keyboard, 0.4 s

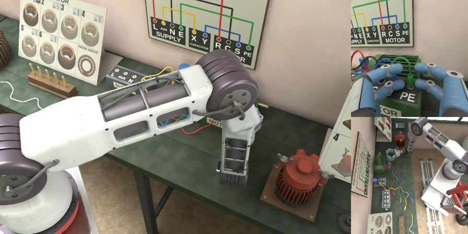R 202 854 752, 23 1 97, 97 1 -23, 21, tips 18 -20 131, 18 17 130, -18 18 130, -18 -18 130. Base. Camera 965, -2 76 65, 100 2 0

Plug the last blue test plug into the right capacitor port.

> a38 r22 s53 k1 q1 l1 z7 thumb 0 2 0 index 0 -1 0 middle 0 -1 0 ring 0 2 0
